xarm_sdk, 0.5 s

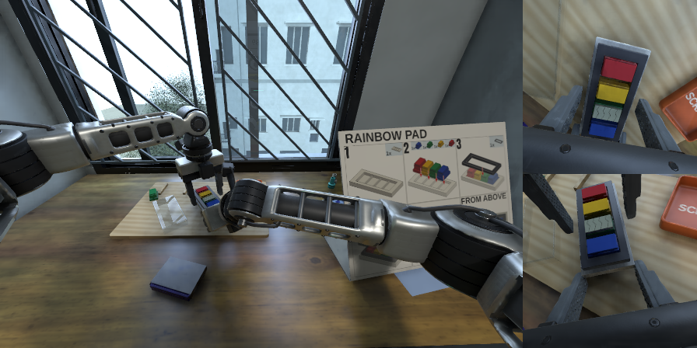R 456 227 36, 44 56 -70, 79 -62 0, 59. L 501 285 60, 0 -2 -100, 79 -62 1, 67. Base. Camera 127 24 378, 84 23 -50, 26 -96 0
right.set_servo_cartesian([455.6, 226.8, 35.9, 179.9, -45.8, 52.1])
right.set_gripper_position(458)
left.set_servo_cartesian([501.0, 284.9, 60.1, 179.6, 0.8, 51.8])
left.set_gripper_position(522)
base.move(0.0, 0.0, 0.0)

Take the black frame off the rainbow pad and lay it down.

right.set_gripper_position(566)
left.set_servo_cartesian([500.9, 284.7, 60.3, 179.6, 0.8, 51.8])
left.set_gripper_position(320)
